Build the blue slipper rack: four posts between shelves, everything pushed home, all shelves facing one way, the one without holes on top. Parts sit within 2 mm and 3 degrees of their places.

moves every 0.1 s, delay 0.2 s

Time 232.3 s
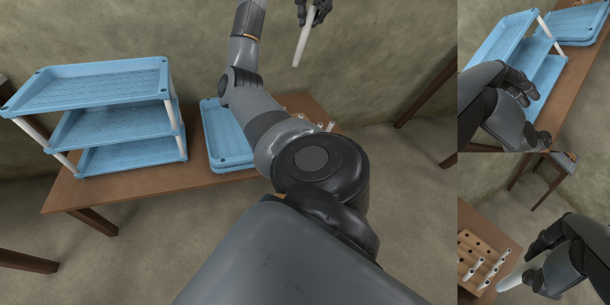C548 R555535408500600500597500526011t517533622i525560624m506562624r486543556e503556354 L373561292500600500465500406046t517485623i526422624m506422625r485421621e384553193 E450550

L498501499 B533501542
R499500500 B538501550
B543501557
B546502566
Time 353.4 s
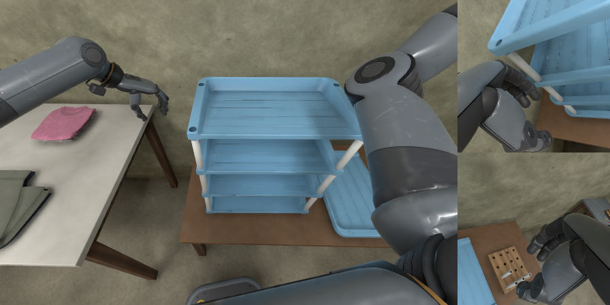C548 R650532343500600501584500555042t517518623i526576625m506576624r487540566e565539326 L440588373500600500417500444046t517485623i526422624m506422624r485422621e385545279 E490550

E492500
E469500
E436500
E405500
E386500
E385500
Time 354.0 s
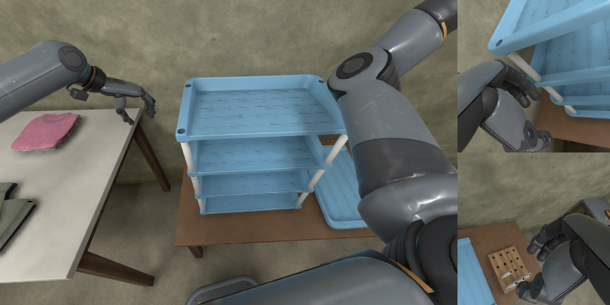C548 R632532366500600500574500567042t517518623i526576625m506576624r487540566e550539336 L419588362500600500427500431046t517485623i526422624m506422624r485422621e380545260 E481550

E403500
E436500
hold
hold
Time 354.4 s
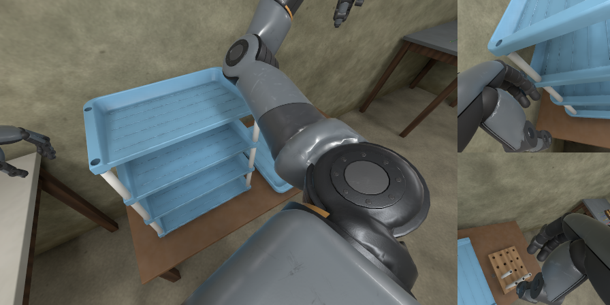C548 R559532411499600500536500593042t517518623i526576625m506576624r487540566e500539348 L371588312500600500466500406046t517485623i526422624m506422624r485422621e382545204 E454550

hold
hold
hold
hold
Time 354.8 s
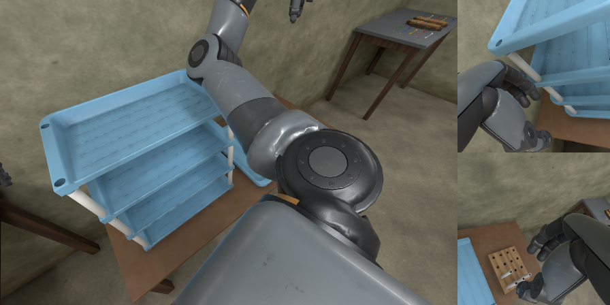C548 R546532415499600500529500596042t517518623i526576625m506576624r487540566e492539348 L366588303500600500473500404046t517485623i526422624m506422624r485422621e384545196 E450550

hold
B500500503
B501500510
B502500520
L499500499 B502500529
R497499499 B502500537
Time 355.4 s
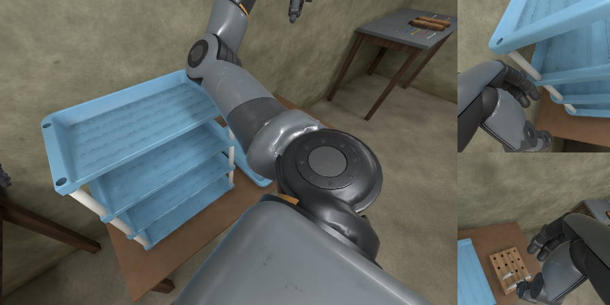C548 R546533415499600500529500596042t517518623i526576625m506576624r487540566e491539347 L365588303500600500473500404046t517485623i526422624m506422624r485422621e384545195 E450550

L499500498 B503500544
R499500499 B504500551
R499500500 B505500557
B505500563
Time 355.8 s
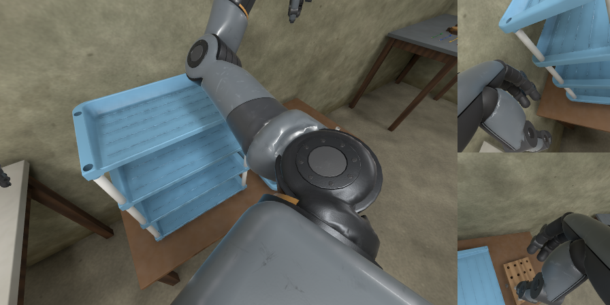C548 R546532415499600500529500596042t517518623i526576625m506576624r487540566e491540348 L365588302500600500473500404046t517485623i526422624m506422624r485422621e384545195 E450550

L499501499 B506500568
R499499499 B506500573
B506500577
R499499499500499500500 L500499499 B506501581
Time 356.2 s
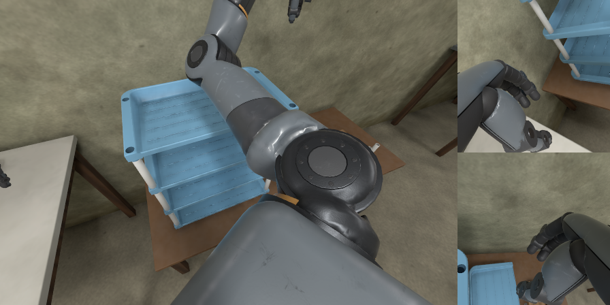C548 R546533415499600500529500596042t517518623i526576625m506576624r487540566e492540347 L365588302500600500473500404046t517485623i526422624m506422624r485422621e384545195 E450550

B506501583
B507501584
L500500499 B507501584
B507501583
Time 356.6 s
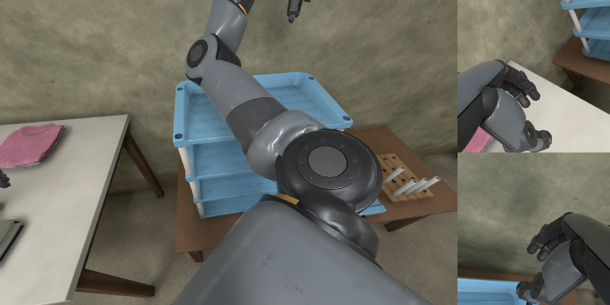C548 R545532415499600500528500596042t517518623i526576625m506576624r487540566e491539347 L365588302500600500473500404046t517485623i526422624m506422624r485422621e384545195 E450550

B506501582
R501500499 B506501579
B506501576
B506501572
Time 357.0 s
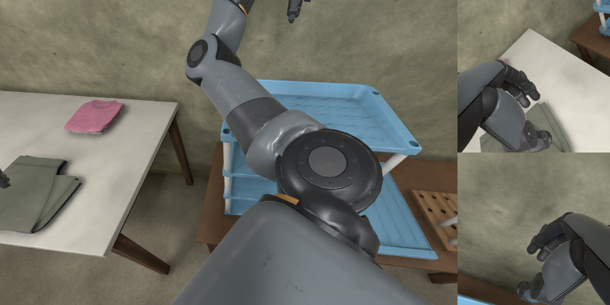C548 R545532415499600500528500596042t517518623i526576625m506576624r487540566e492539347 L365588302500600500473500404046t517485623i526422624m506422624r485422621e384545195 E450550

B505501567
R501500500 B504501561
L501499500 B504501554
B504501548
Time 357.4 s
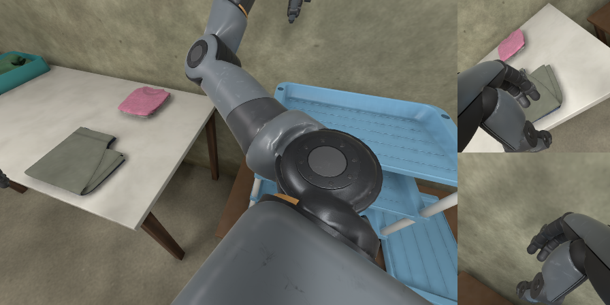C548 R546533415499600500528500596042t517518623i526576625m506576624r487540566e492539347 L365588302500600500473501404046t517485623i526422624m506422624r485422621e385545195 E450550

R502500500 L501499501 B503500541
B503500533
L501500501 B502500525
R502500500500501500500 B501500517
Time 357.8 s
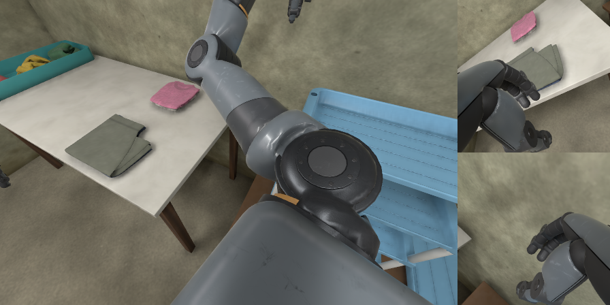C548 R546532415499600500528500596042t517518623i526576625m506576624r487540566e492539348 L365588302500600500473501404046t517485623i526422624m506422624r485422621e385545195 E450550

R503500499 L502500501 B500500509
L502499501 B499500502
B494500499
B488500497
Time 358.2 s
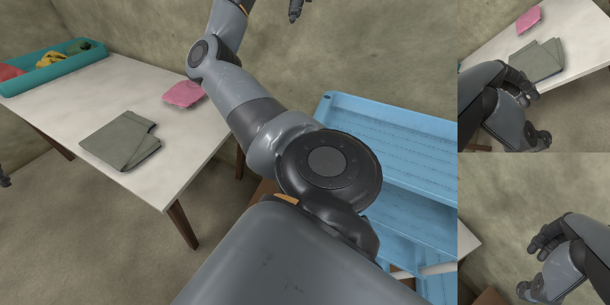C548 R546532415500600500529500596042t517518623i526576625m506576624r487540566e492540348 L366588303500600500473501404046t517485623i526422624m506422624r485422621e384545196 E450550

B483500496
B477500495
B471500495
B466501494
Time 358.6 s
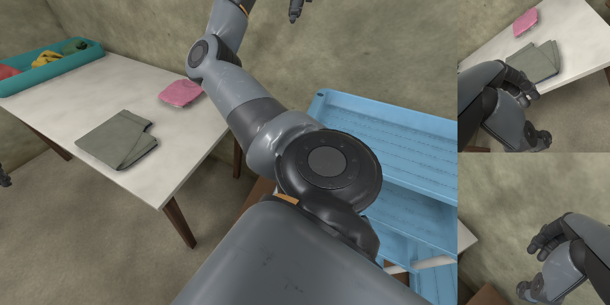C548 R546533415500600500529500596042t517518623i526576625m506576624r487540566e491540348 L366588303500600500473500404046t517485623i526422624m506422624r485422621e384545196 E450550

B462501492
B457501491
B452500492
R501499499 B447500490
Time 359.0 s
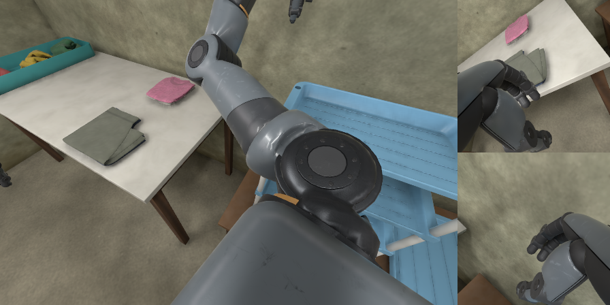C548 R546533415500600500529500596042t517518623i526576625m506576624r487540566e492540347 L366588303500600500473500404046t517485623i526422624m506422624r485422621e385545195 E450550

B443501488
B440501485
B437501485
B434501486
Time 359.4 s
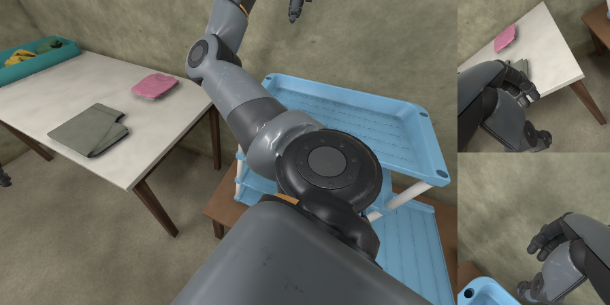C548 R546532415500600500529500596042t517518623i526576625m506576624r487540566e492539348 L366588303500600500473500404046t517485623i526422624m506422624r485422621e384545196 E450550

B431501485
B429501485
B428501484
B427501483
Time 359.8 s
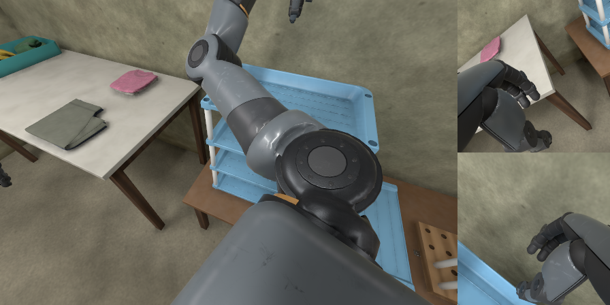C548 R546532415500600500529500596042t517518623i526576625m506576624r487540566e492539347 L366588303500600500473500404046t517485623i526422624m506422624r485422621e384545195 E450550

B426501483
B426501483
B426502483
B427502483
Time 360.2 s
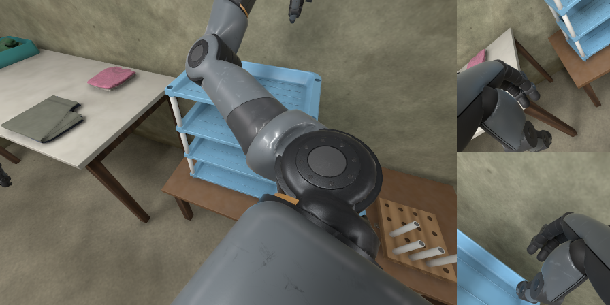C548 R546533415499600500529500596042t517518623i526576625m506576624r487540566e492539347 L366588303500600500473500404046t517485623i526422624m506422624r485422621e384545195 E450550

B428501484
B429501486
B431501485
B434501485
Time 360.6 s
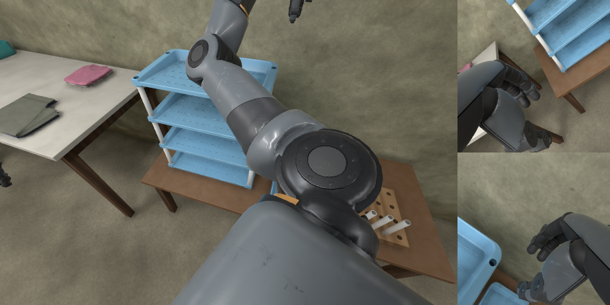C548 R546533415499600500529500596042t517518623i526576625m506576624r487540566e492539348 L366588303500600500473500404046t517485623i526422624m506422624r485422621e384545195 E450550

B437501486
B440501487
B443501487
B447501489
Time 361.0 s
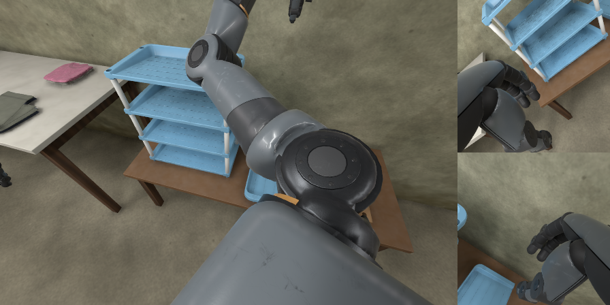C548 R546532415499600500529500596042t517518623i526576625m506576624r487540566e492540348 L366588303500600500473500404046t517485623i526422624m506422624r485422621e384545196 E450550

B451501489
B456501491
B461501492
B466500494
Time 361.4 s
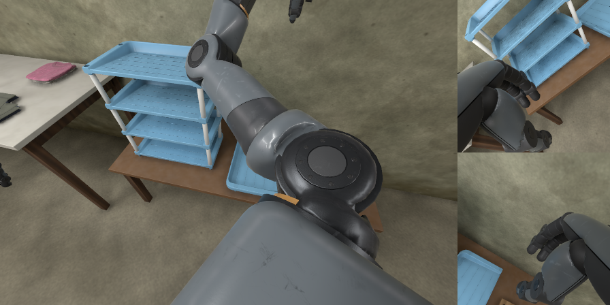C548 R546532415499600500529500596042t517518623i526576625m506576624r487540566e491540348 L366588303500600500473501404046t517485623i526422624m506422624r485422621e384545196 E450550

B471500495
B477500496
B482500496
B488500497
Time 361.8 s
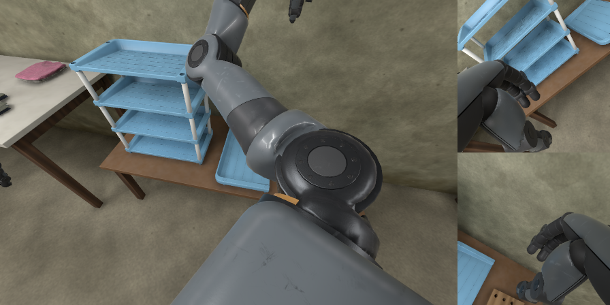C548 R546532415499600500529500596042t517518623i526576625m506576624r487540566e491540348 L366588303500600501473501404046t517485623i526422624m506422624r485422621e384545196 E450550

B494500498
hold
hold
hold
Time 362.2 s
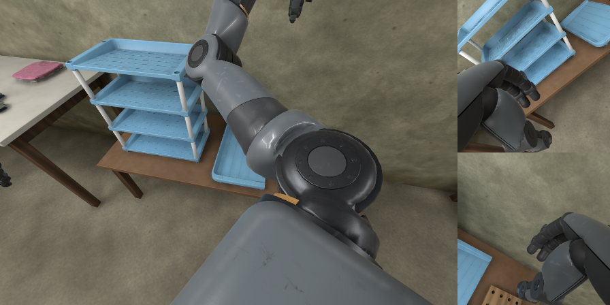C548 R546532415499600500529500596042t517518623i526576625m506576624r487540566e492539348 L366588303500600500473500404046t517485623i526422624m506422624r485422621e384545196 E450550

hold
hold
hold
hold
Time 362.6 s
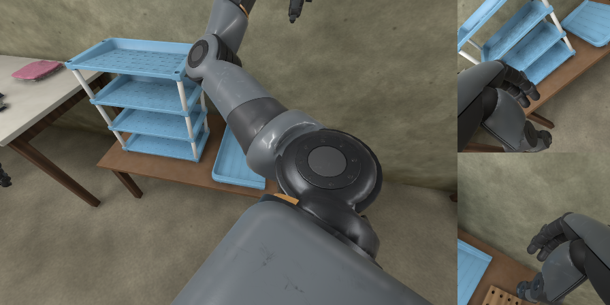C548 R546532415499600500529500596042t517518623i526576625m506576624r487540566e492539348 L366588303500600500473500404046t517485623i526422624m506422624r485422621e384545195 E450550

hold
hold
hold
R513502491500503500500
R526505482500505500500
